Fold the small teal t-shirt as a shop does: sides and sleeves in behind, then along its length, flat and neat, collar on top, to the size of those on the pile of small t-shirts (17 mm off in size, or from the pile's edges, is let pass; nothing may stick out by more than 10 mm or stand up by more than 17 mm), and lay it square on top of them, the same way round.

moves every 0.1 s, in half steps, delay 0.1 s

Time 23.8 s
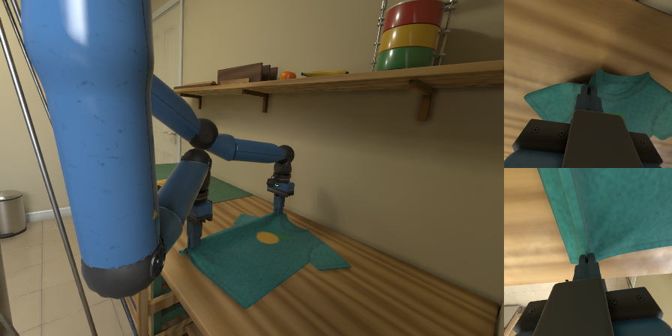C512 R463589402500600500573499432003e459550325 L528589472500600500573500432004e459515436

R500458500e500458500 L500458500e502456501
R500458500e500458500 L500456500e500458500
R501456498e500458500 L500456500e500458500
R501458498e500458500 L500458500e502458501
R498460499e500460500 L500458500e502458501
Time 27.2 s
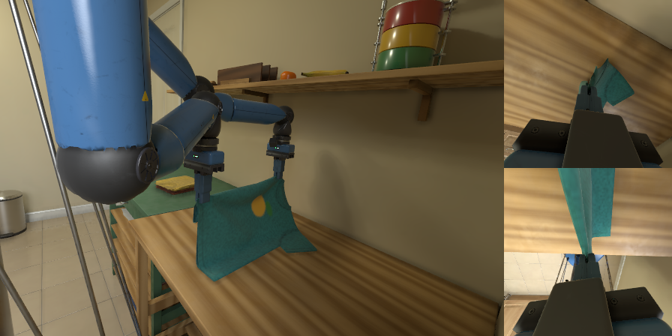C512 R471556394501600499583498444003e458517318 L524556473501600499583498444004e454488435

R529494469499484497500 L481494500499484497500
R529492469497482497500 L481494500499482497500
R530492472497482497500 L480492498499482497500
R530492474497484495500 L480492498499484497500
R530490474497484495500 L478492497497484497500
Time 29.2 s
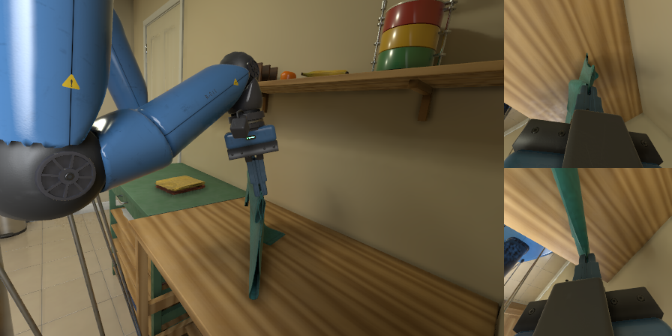C512 R507538367528596503595472510003e451517305 L497538462529596503595471510004e419513419

R532468487501482490500 L470468477501480492500
R532468487501482490500 L470470477501482490500
R531470489501482490500 L471472478501482490500
R530472491501482490500 L472472476502482492500
R530472493501482490500 L471472474502482492500
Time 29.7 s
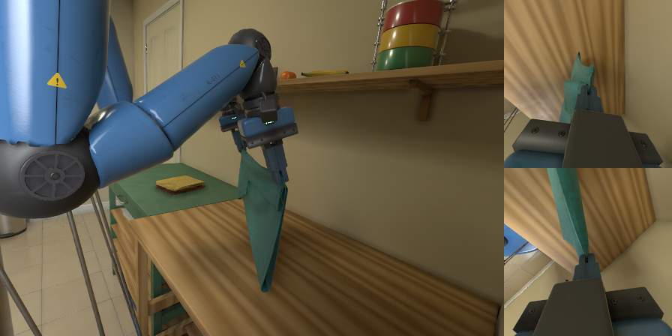C512 R515529364535593510589463526003e450517306 L488529455536593510589463526004e410516412

R530472493502480492500 L471472474502480492500
R530472493503480490500 L471472472503480490500
R529472495503480490500 L472472470503480490500
R528472497503480490500 L470474469502480492500
R528472497505482491500 L472474470504482493500
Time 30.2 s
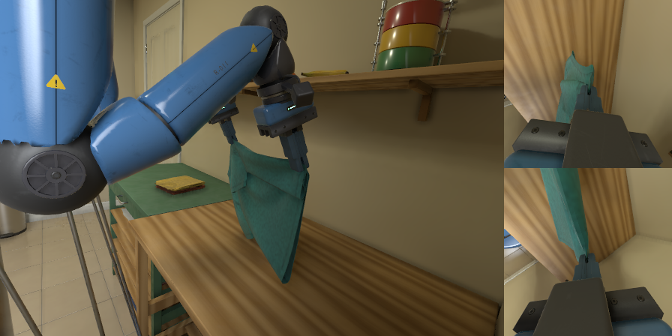C512 R524522363540589520579455541003e451517309 L480522447540589520579455541004e400517406

R526476498505484491500 L476476471504482493500
R523478499504484493500 L478478472504484493500
R521482499502486494500 L481482475504486495500
R517484499502488494500 L484486478501488496500
R514488502503490497500 L487490483501490496500
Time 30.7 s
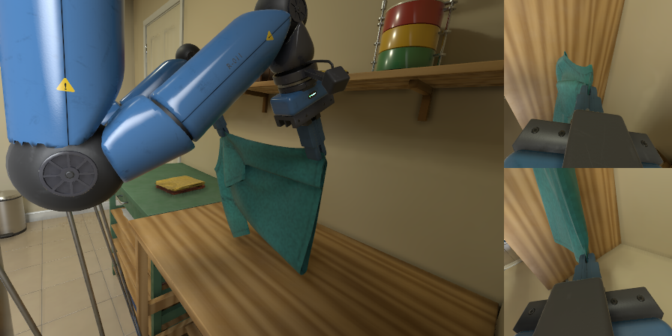C512 R530516362542586529570449550003e453517312 L474516440542586529570449550004e393517402

R512492502503492497500 L488492486503490497500
R510494501501492498500 L491494489501492498500
R506496500501494498500 L493496489501494498500
R504498499
hold
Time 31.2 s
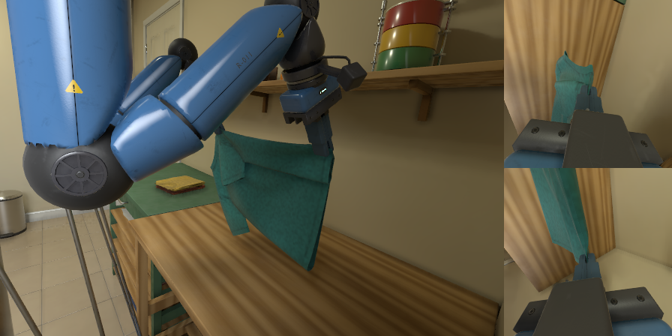C512 R532515362542585533566447553003e455517314 L472515437541585533566447553004e390517401

hold
hold
hold
hold
R500498500500498500500
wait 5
R503498503 L501498503
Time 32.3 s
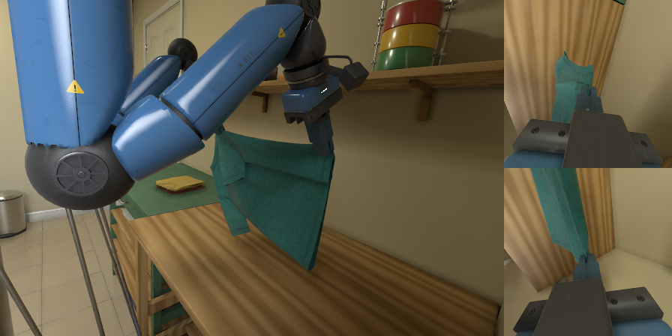C512 R532515363541585533566447554003e455517314 L472515437541585533566447553004e390517401

R506498506 L506496506
R510498508 L510496508
R513498511 L513498511
R517498514 L517500514
R518500514 L518500514
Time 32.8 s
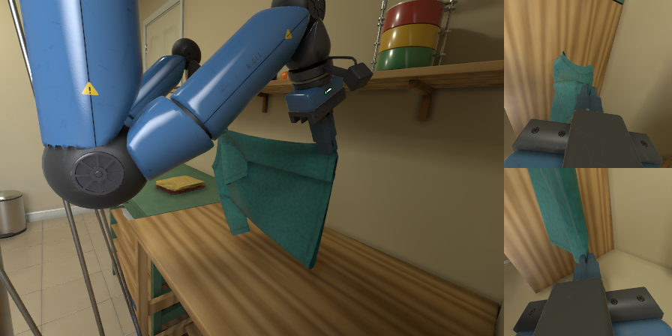C512 R535514365541585533566447554003e459517316 L475514439541585533566447553004e394517402

R520502515499500502500 L520500517
R524502518 L523502520499500502500
R525502521 L525504521
R527504521497500501500 L527504519497500501500
R525508521 L525506519
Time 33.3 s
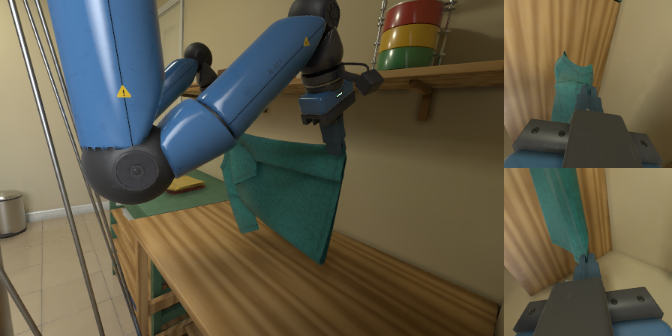C512 R542515370540586532566449554003e466517320 L482515445540586532567449554004e401517405

R524512518 L523510520499498502500
R524516518499500502500 L521516519499498502500
R522522518497500503500 L522522518497500501500
R524524518 L524526518497500501500
R524528518497500501500 L525528519497500503500
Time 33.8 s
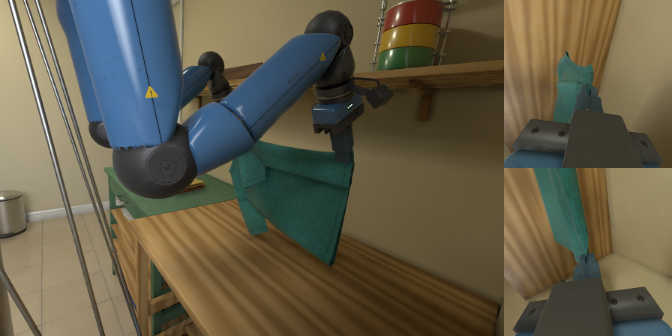C512 R549521376538587531567451555003e471516323 L488521450538587531567451555004e406517407

R523530520497500503500 L525528521
R525528521 L523528520499500502500
R525526519499500502500 L523528520499500504500
R524526518499500504500 L525526519497500503500
R525526521497500503500 L527526519
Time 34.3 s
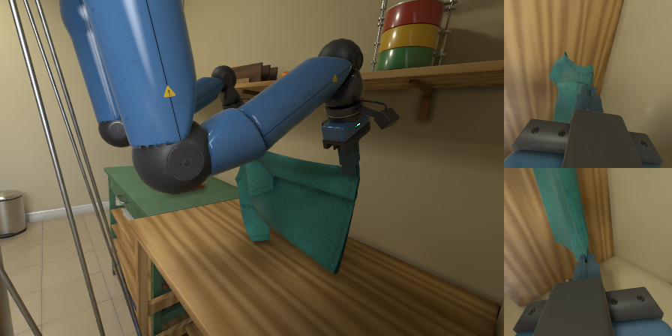C512 R556529381536589529569454556003e476515327 L496529456536589529569454556004e411516410

R527528521 L525528521497500501500
R527528521497500501500 L524528523497498503500
R525528521 L527528521
R527528521499500502500 L527530521499500502500
R527530519497500503500 L527528521499500502500
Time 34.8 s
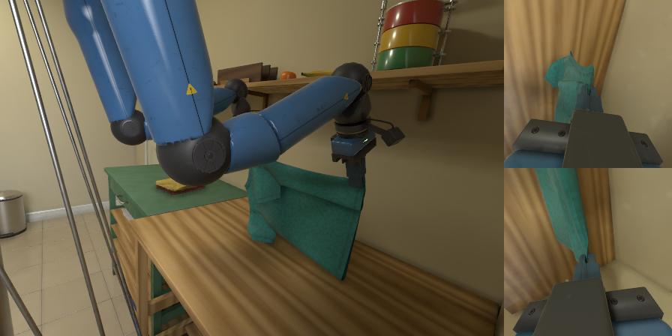C512 R563537388534590527570457557003e481513331 L503537462533590527570457557004e417514413

R525528519497500503500 L525526519497500503500
R523526520 L524526518497500503500
R523526520499498504500 L523528520497500501500
R525528521497498503500 L523528520497500503500
R525528521497500503500 L525528521
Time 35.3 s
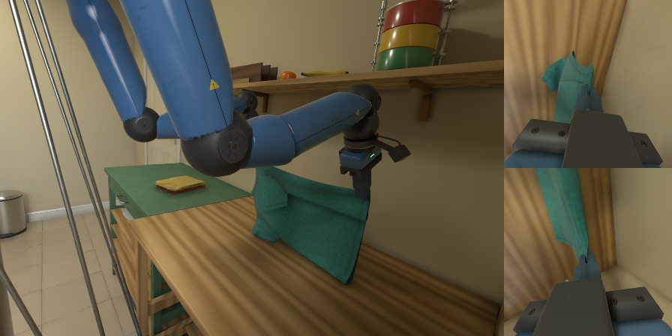C512 R570545393530592525571461558003e488510335 L510545467531592524571461558004e423511418

R525528521497500503500 L525528521499500504500
R525528519497500503500 L525528521497500503500
R524528518497500503500 L525528519497500503500
R522524518 L522526518497500503500
R520522515499500502500 L520522517
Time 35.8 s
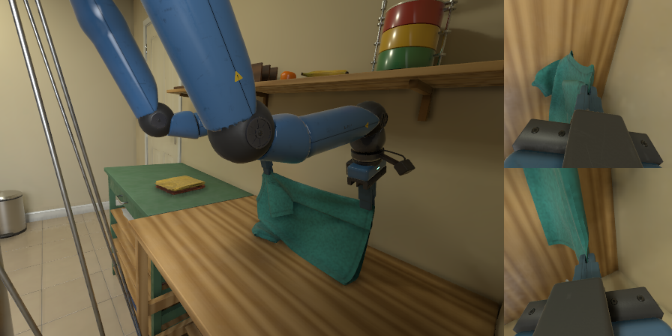C512 R577553399528594522572465559003e495506341 L517553473527594522573465559004e431508422

R517518512 L517518514
R513514511497500501500 L513514511499498502500
R510510509 L510510508
R508508507500500500500 L508508507
R507506504 L506506506
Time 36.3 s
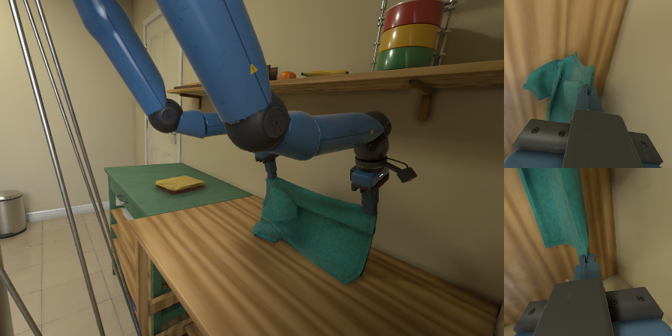C512 R581558402526594521573466560003e499502344 L521558476526594522573466560004e435505425

R505504504 L505502504
hold
hold
hold
hold
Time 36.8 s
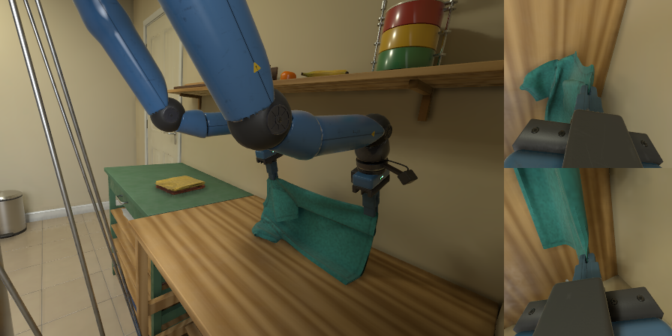C512 R581558403527594521573466559003e500502344 L521558477527594522573466559004e436504425

hold
L500500500
hold
hold
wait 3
R507496504501500498500 L506498506501500498500
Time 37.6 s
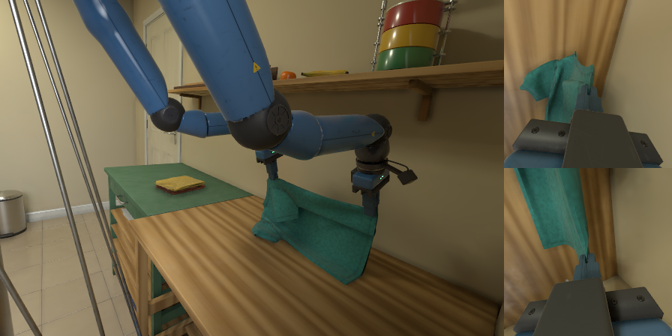C512 R581558402527594521573466559003e500502344 L521558477527594522573466559004e436504425

R515494511503500497500 L513496511
R518494514503500497500 L517494514503500497500
R518496514504500495500 L518494514504500495500
R520494515504500493500 L520492515504500493500
R518492514504500493500 L520492517506500494500
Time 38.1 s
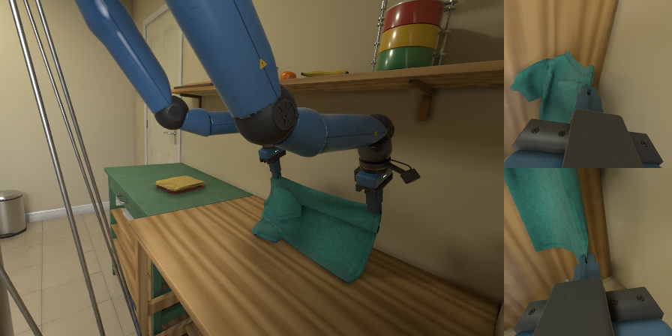C512 R586557406531592524571461558003e503499346 L526557480530592524571461558004e439502427

R518492516504500495500 L518492516506500494500
R518494516504500495500 L518494514504500493500
R517494514504500495500 L517496514504500495500
R515498511504500495500 L515496513504500495500
R514498509504500495500 L511498510
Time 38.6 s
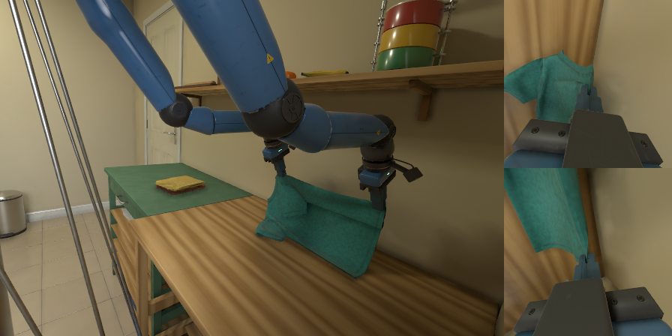C512 R591556410535590528569455557003e505497348 L531556485535589528569455556004e441500429

R510498508503500497500 L510498508503500497500
R506498506 L506498506
R505498504 L505498504
R502500501501500498500
R502498501 L500500500
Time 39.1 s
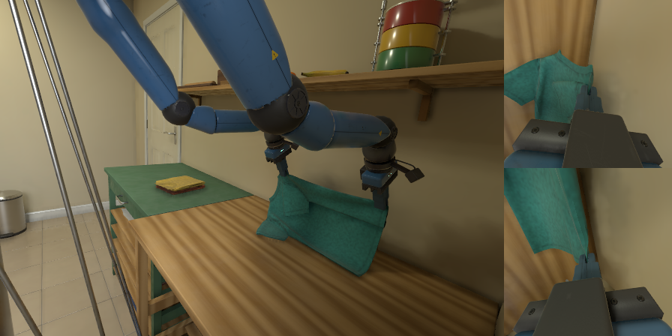C512 R593556412536588529569453556003e506496349 L533555486536588529569453555004e442499430

hold
hold
hold
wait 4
R495508496 L497506497
R492514493 L492514493
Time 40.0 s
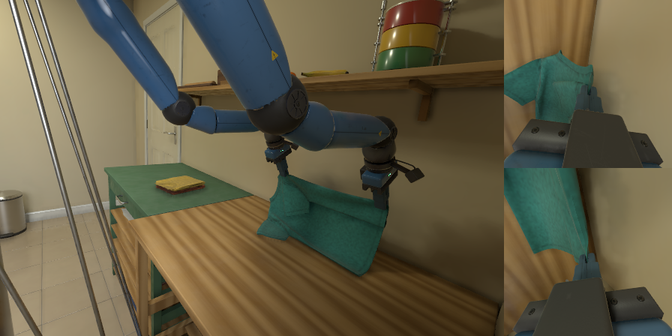C512 R593556412537588529569453556003e506496349 L533556486536588529569453555004e442499429

R490518492 L488520492
R488518492 L488518492
R487520489 L489518490
R487520489 L489520490
R487520489 L487520489
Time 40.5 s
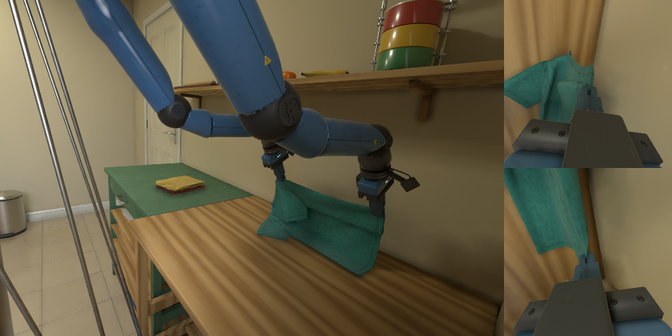C512 R590562409537588529569453556003e503499347 L530562484536588529569453555004e439502427

R485520487 L485518489
R483520486 L483520486501498498500
R482520486 L482520486
R480520485 L480520483501500498500
R480520483503500499500 L480522483
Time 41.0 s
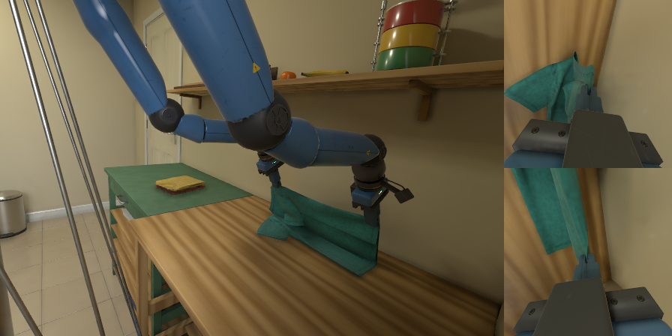C512 R585568406537588529569453556003e499503343 L525567480537588530568452556004e434506424

R480520483 L480522485
R480522483501498498500 L480522485503500499500
R478524482 L478524482
R478524482501500498500 L478524482501500498500
R478524482 L476524484501500498500
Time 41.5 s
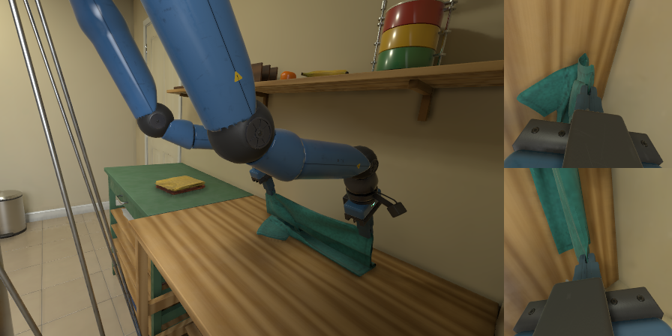C512 R580574401538587531568451555003e492507339 L520574475538587531568451555004e428509420

R476526482501500498500 L476524482
R476526482503500497500 L476524482503500499500
R476526482 L476526482503500497500
R478524482501500498500 L478524482
R478522482501500496500 L478524482501498498500
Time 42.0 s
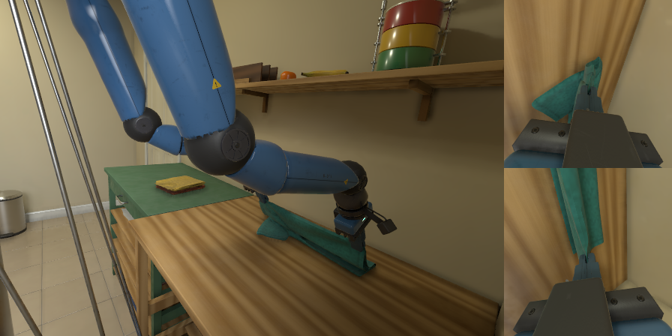C512 R573581396539586532567450555003e486511334 L513581470540586532567449554004e420513416

R478522484 L480524483501498498500
R480522485503500499500 L480524485501500498500
R480524483503500499500 L480522485501500496500
R480524483501500496500 L480522485503500497500
R480522485501500496500 L480522483
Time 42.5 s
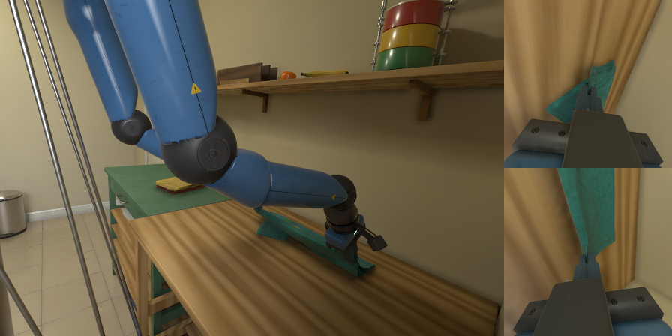C512 R568588391541585533566447554003e480514330 L508588466541585533566447553004e415515412

R482520486 L480522483501500498500
R482520486503500499500 L482520486501500496500
R483520486503500497500 L483520486
R485518487 L485516489503500499500
R487514489501500498500 L487514489503500499500
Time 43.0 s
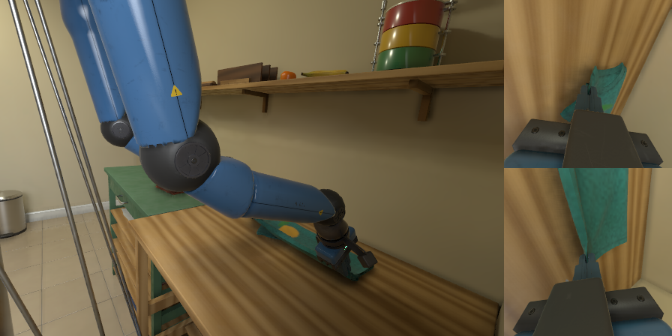C512 R563594388543583535565445553003e475515327 L503594462543583535565445552004e410516410

R489512490501500498500 L489512490
R489510490503500499500 L490510492501500498500
R492508493503500499500 L490508492501500496500
R493506496501500496500 L491506495
R495504496501500498500 L495504496
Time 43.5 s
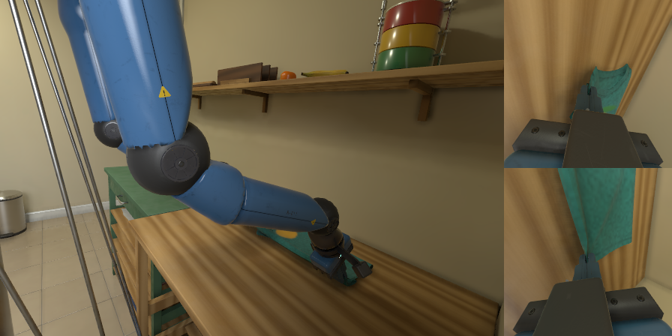C512 R560596385545582536564443552003e473516325 L500596459545582535564443552004e407516408

hold
hold
hold
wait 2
R495502496 L496500499
R492504493 L493502496
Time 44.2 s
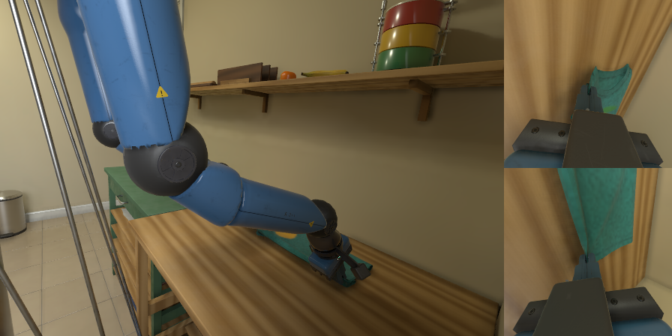C512 R560597385544582536564443552003e472516324 L500597459545582535564443552004e407516408

R492504493 L492504493
R494502494 L492504493
R492502493 L492504493
R492502493 L492502493
R491502495 L492502493
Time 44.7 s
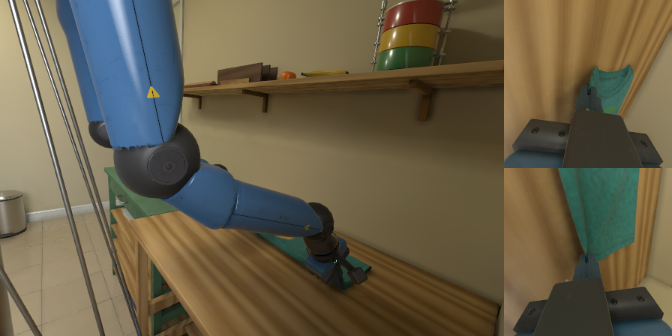C512 R558598383545582536564443552003e470516323 L498598457545582535564443552004e405517407

R491502495 L492502493
R495500496
hold
hold
hold
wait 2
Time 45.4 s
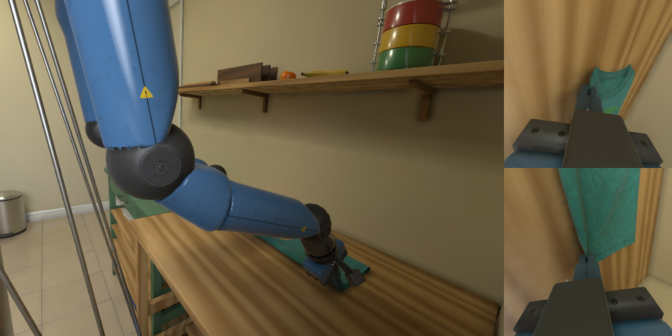C512 R557598382545582536564443552003e469516322 L497598457545582535564443552004e404517407

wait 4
R499500497500498500500 L495500496500498500500
R497500497 L490500492500496500500
R495500496500496500500 L485498489502496501500
R493498496 L483498488501496498500
R493498496500496500500 L482500486501496498500
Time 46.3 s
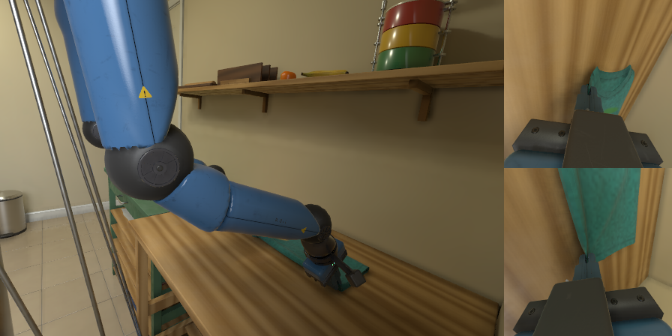C512 R556598382544582537563443553003e468517322 L494598455544582537563443553004e400517405

R493500496500494500500 L480500483500494500500
R493500496501494498500 L480498483500494500500
R494500494501494498500 L478500484500494500500
R494498494500494500500 L478500482500494500500
R493498496500494500500 L479500481500494500500
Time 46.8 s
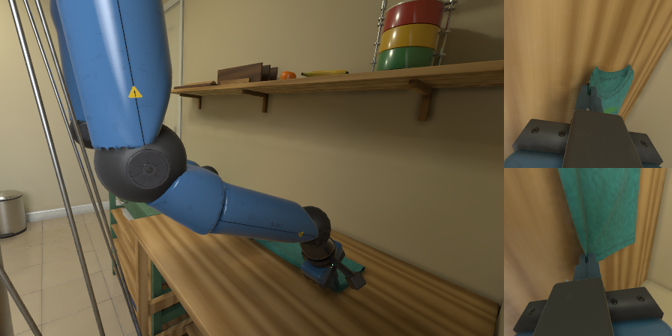C512 R554598380542582539560443556003e466517320 L489598450542582539560443556004e395517403

R491500495500494500500 L478500482500494500500
R491500495500494500500 L480500483500494500500
R493500496500496500500 L482500486500494500500
R495500496500496500500 L485500487
R495500496500496500500 L487500489500496500500
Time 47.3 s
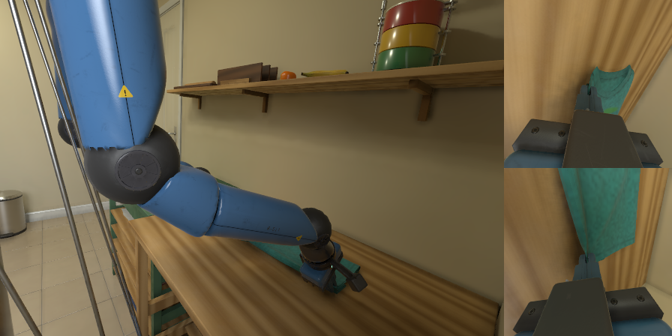C512 R552598379540582541557443559003e465517319 L483598446540582541557443559004e389517401

L489500490
R498498499500498500500
hold
R500500500
hold
